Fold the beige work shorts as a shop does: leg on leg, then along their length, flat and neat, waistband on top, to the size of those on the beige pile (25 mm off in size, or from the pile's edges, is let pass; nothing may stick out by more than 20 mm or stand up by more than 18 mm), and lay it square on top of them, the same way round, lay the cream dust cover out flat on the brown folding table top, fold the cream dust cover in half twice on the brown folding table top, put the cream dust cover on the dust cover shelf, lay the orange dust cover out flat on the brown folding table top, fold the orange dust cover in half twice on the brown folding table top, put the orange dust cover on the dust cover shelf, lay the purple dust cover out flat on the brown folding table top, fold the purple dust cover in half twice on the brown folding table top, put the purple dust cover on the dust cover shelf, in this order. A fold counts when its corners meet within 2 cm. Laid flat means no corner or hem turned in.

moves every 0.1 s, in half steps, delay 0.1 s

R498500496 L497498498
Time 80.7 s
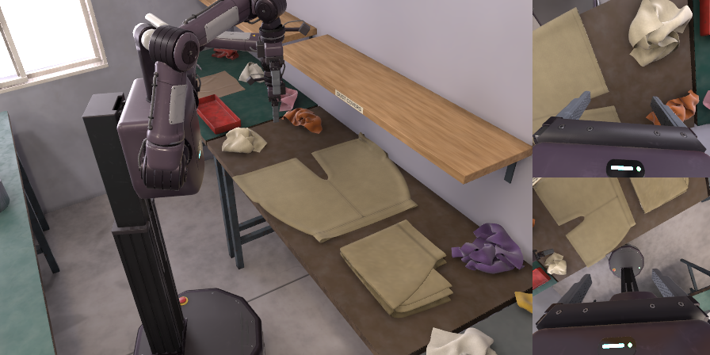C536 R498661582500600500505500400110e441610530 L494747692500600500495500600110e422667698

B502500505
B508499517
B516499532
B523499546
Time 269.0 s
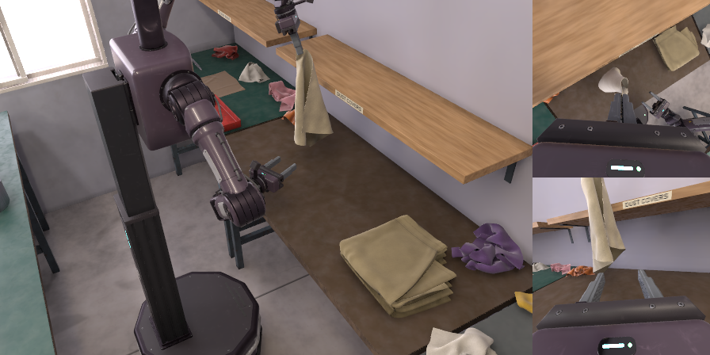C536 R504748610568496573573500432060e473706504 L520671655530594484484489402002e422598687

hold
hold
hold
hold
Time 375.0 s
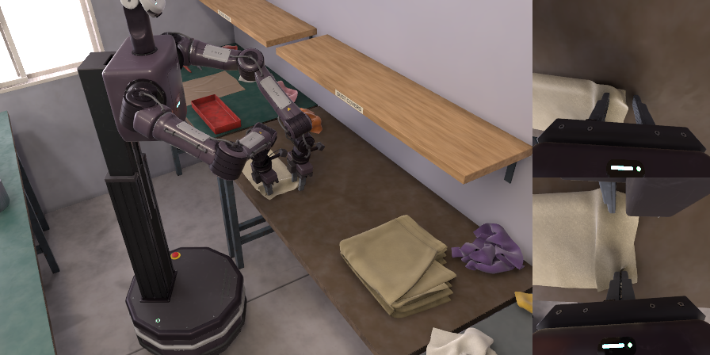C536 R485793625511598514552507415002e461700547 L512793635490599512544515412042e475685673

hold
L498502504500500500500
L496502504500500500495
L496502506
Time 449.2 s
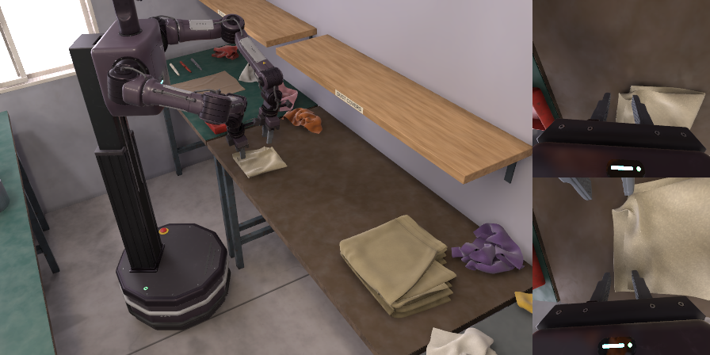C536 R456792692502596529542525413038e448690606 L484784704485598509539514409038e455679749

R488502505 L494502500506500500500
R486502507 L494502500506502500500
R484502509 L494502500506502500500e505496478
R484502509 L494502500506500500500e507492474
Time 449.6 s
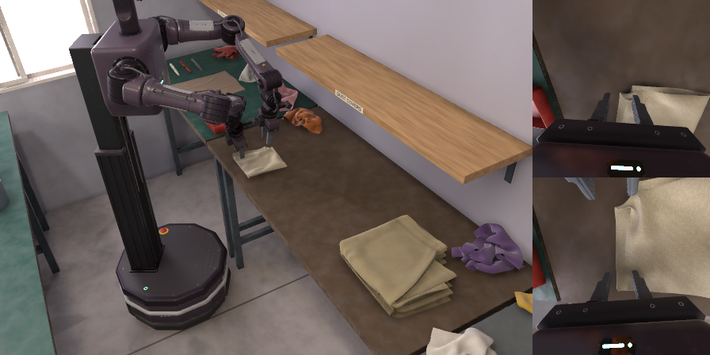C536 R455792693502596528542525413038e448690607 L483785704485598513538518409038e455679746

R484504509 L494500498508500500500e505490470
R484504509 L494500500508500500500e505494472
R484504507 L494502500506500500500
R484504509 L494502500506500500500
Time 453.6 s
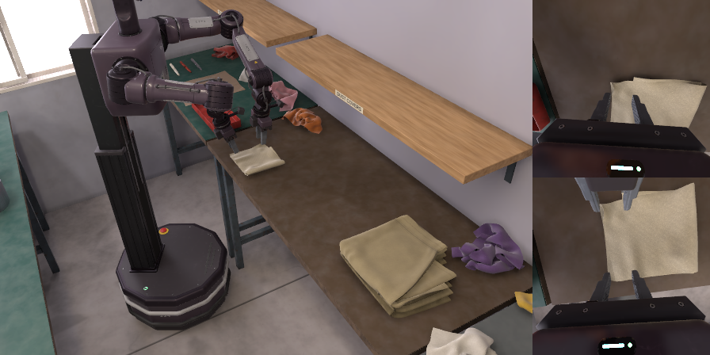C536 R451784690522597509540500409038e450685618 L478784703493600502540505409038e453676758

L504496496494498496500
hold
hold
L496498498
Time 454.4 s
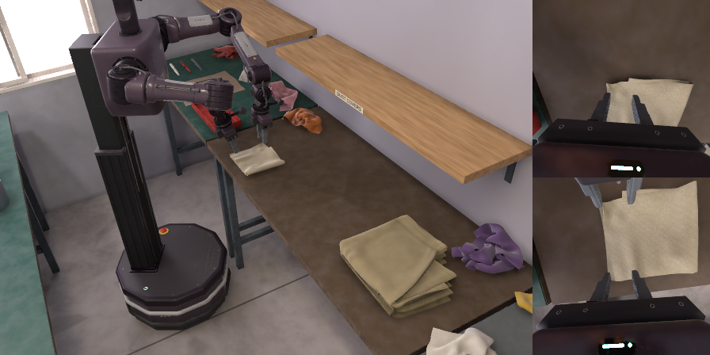C536 R451785691519598507540499408038e450686620 L479784703496600497541499409038e451677762

R489510511492498506500 L491514514496498498500
R491512510492500506500 L489518513494498498500
R490516508492500506500 L491520510496498498500
R492518504 L494520506
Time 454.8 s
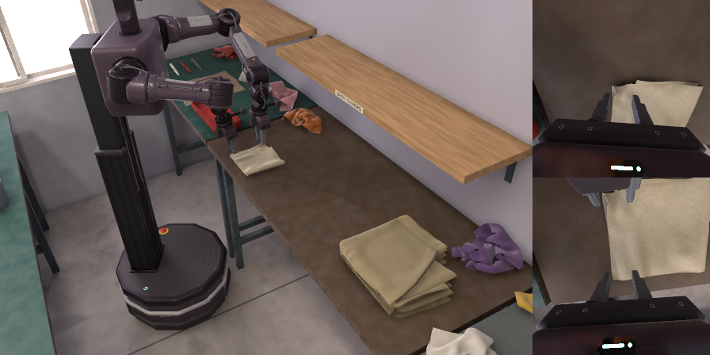C536 R449788693514599501541495409038e449688627 L477788706497600494542495409038e449679766

R496520500498500502500 L496520504
R498522498 L496522500
R498522498 L498522498
R498516500 L498516498
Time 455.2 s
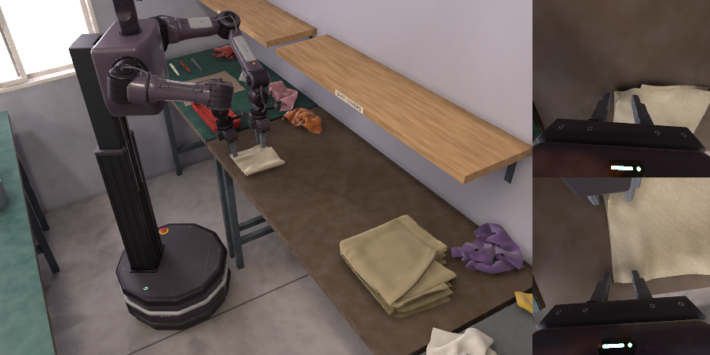C536 R448793693513599500541495409038e448691628 L477793707497600494542495409038e449682765

R500508500 L498510498
R500504498
L498504498498500500500
hold
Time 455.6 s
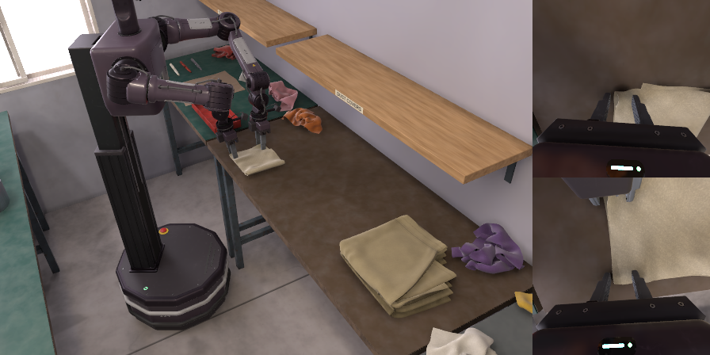C536 R448794694513599501542495409038e448692628 L477794707497600494542495409038e449682765

R500504498500500498496 L498504498498500500496
hold
hold
R500504498498500500506 L498504498500500500506
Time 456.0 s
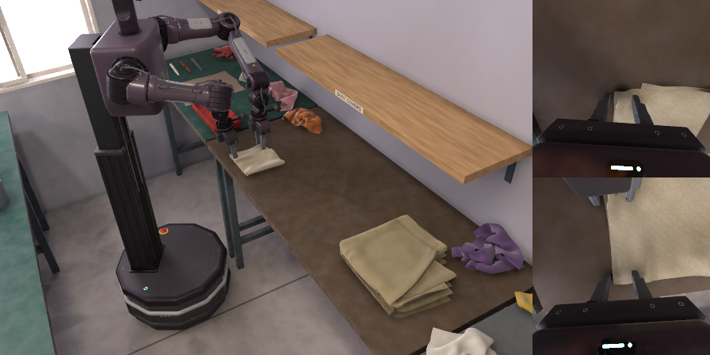C536 R448794694513599501542495409037e448692628 L477794707497600494542495410035e449682765

L500504496
R500504498
R500504496500500498496e500496504 L500504494498500498505
R502504492 L502504492
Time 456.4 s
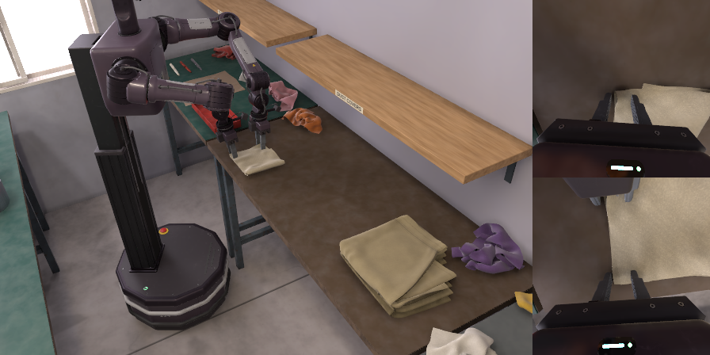C536 R448794694513599501542495409030e448691629 L477794707497600494543496410035e449682765

R503504488498500500494 L503504488496500498490
R505504484 L505504486
R505504486498502498495 L507504482
R505504486 L505504486496502498496
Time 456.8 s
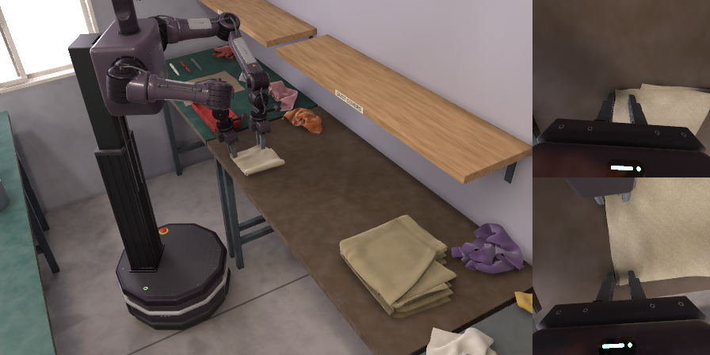C536 R449794693513599500541494409020e449691628 L477794706497600494543495410026e450683764

R503504488496500498497 L505502486494500498490
R503504488 L502502492496500498500
R502504490496500498495 L502504492496500498496
R503504488496500496500 L502504492494500498500
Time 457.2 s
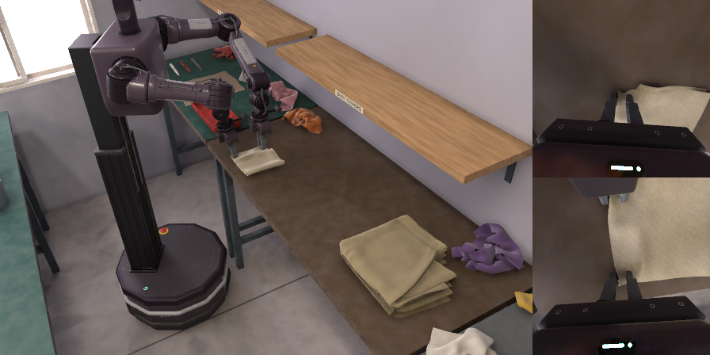C536 R449794691514599498541492409011e449690628 L478794705498600491543493410014e449683764

R502504490496500498497 L503504488494500496495
R503506488 L503504486
R504504490500500498497 L501502488498502500497
R503504488502500500500 L503502488500502500500
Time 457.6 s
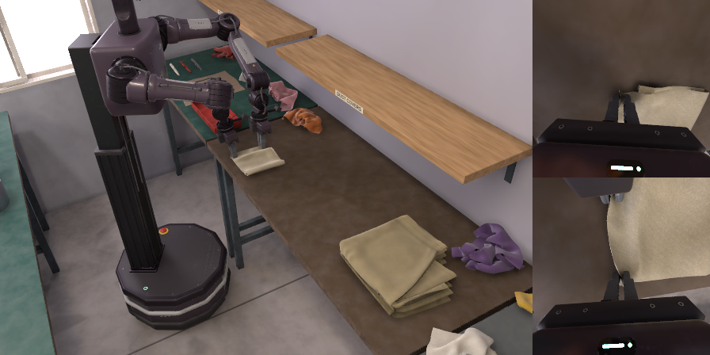C536 R450794691515599497541490409003e449690629 L479794703499599489542490410002e449683765

R504502490 L500502494504500502500
R502502492502500502500 L500500496504500502500
R500502494504500502500 L498500498504500502500
R498502496504500500500 L496500500
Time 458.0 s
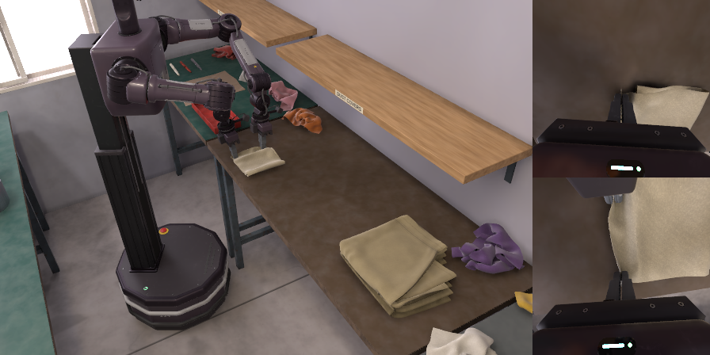C536 R450794690513599499541494409003e449690626 L479794703498600492542494410002e450683762

R498502498502500500500 L496500500502500502500
hold
R498498496 L498498500
R500494496 L498492500
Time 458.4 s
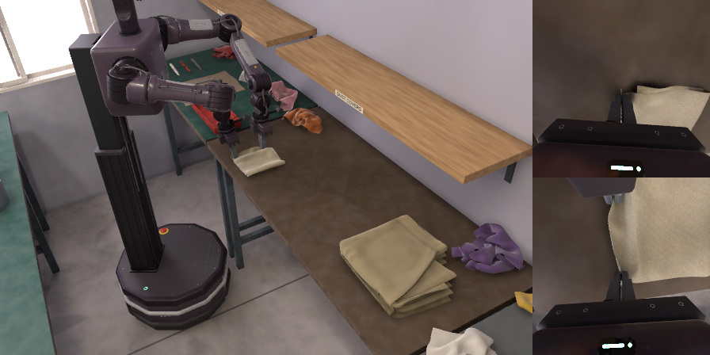C536 R450794690513599500541494409002e449690625 L479794703497600493542495410002e451683762

R502486492 L500484496
R501480488502500500500 L504478490
R503478486504500500500 L503476486502500500500
R505478486504500498500 L505478486504500500500
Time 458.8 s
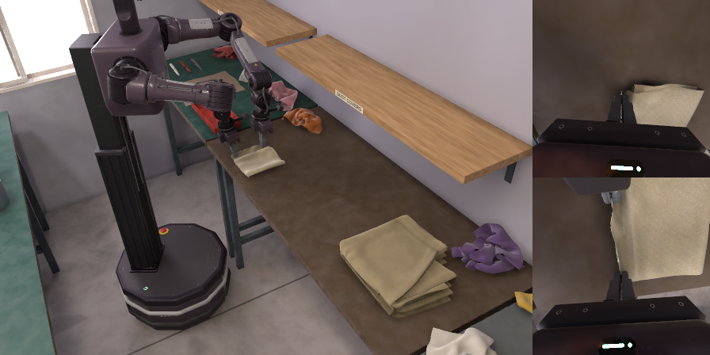C536 R451791688513599501541495409002e449689623 L480791702497600493542495410002e451682762

R507480486506498498500 L507480486504500502500
R507482484508498498500e502482464 L509480484504500502500
R505486484506500498500 L509484486506500502500
R503490488504500498500 L505490488
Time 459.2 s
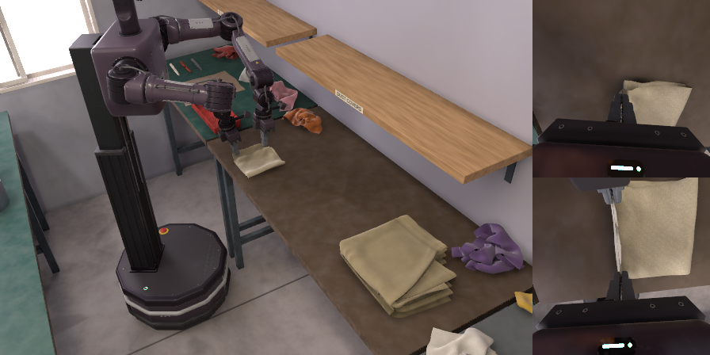C536 R453786685515599506542499409002e450685615 L482786698496600497542499409002e453680756

R500494494 L502494494
R498498498502500500500
hold
L498500500502500500500
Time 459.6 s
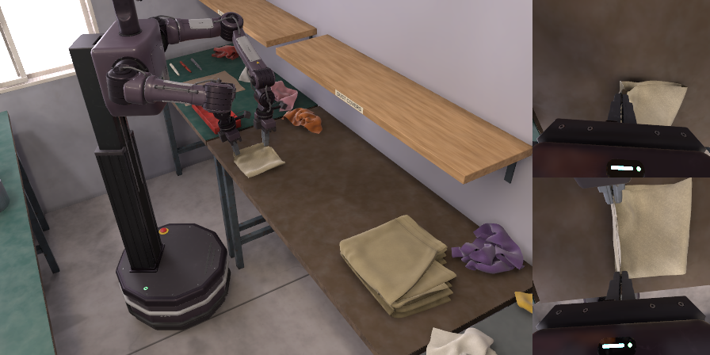C536 R453786684516598507542500409002e450684613 L482785697496600497542499409002e453679755

hold
hold
R500492494 L500492494500502500500
R504486490500502498500 L504484490500504500500
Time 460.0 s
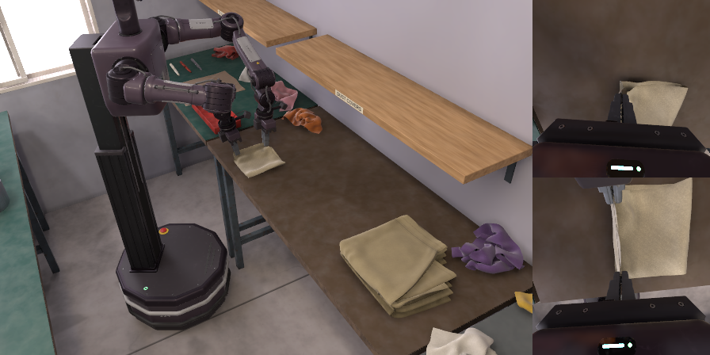C536 R454785684516599507542500409002e450684612 L482785697495600498542500409002e454679754

R507480484500504498500 L507474482500504500500
R511474477500506498500 L511470475500504500500
R513470473502506498500 L513470471500506500500
R511472473502504498500 L511472471
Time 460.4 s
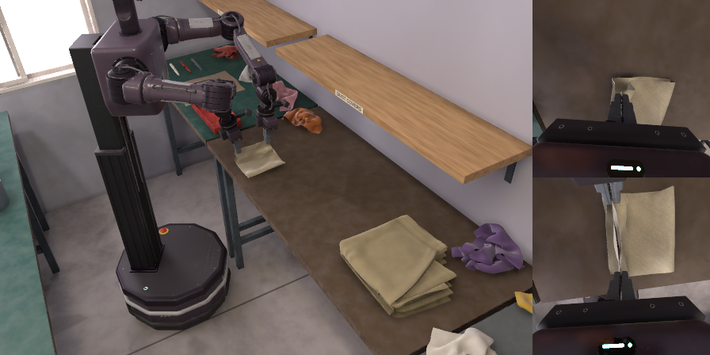C536 R456780679517598507538500408002e449681607 L485779692495600498538500408002e455676750

R511472473 L511472471
R511472475 L513472471500502498500
R511470473 L513474471
R513470473e493474474 L513476471500500500500
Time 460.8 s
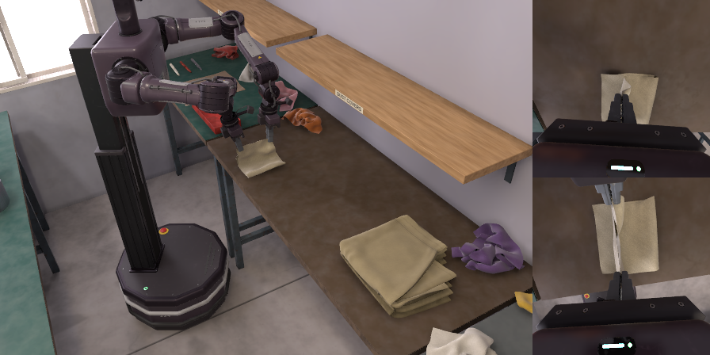C536 R459774673518598507538500407002e448677601 L488774686495600498537500407002e456674745

R513472471 L513476469
R513476469 L512478467
R513482469 L512486465
R515488469 L514490463
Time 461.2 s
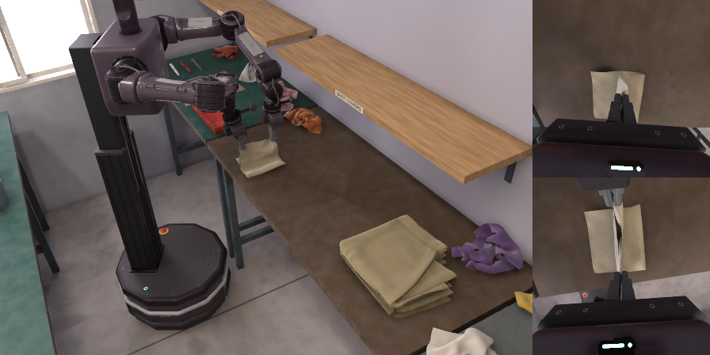C536 R462769667518598507538500407002e446672594 L492769678495600498537500407002e457672737

R514494467498502500500 L514496463
R512498467 L516500463498500498500
R513500469496500498500 L514504465496500498500
R513500471 L512506467496500498500
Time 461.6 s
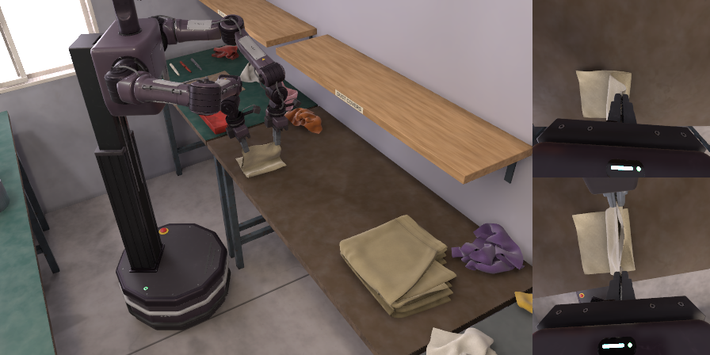C536 R466768659518598506537499407002e444671589 L495769670495600497537499407002e457674728

R509498478496500498500 L511508475496500498500
R503500488 L505506488
R498504504496500498500 L498504502498500498500
R493508516496500498500 L495504514496500496500
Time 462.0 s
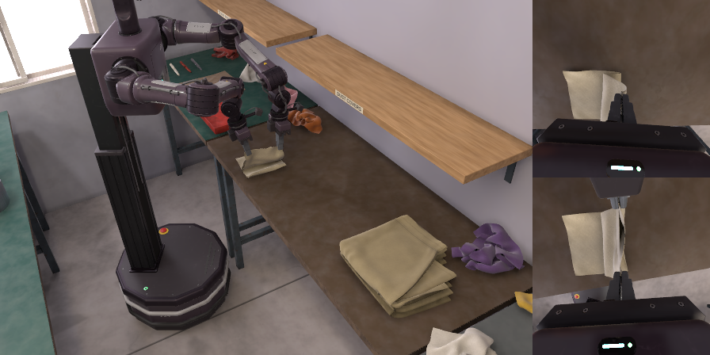C536 R467769656519598503537496407002e443671588 L497771666496600495537497407002e456675725

R487512529494500498500e520504543 L489508523492500496500
R484518535492500496500 L487514527490500496500
R484520537490500496500 L485516531492500496500
R484520535490500496500 L485518529492500496500e496502546
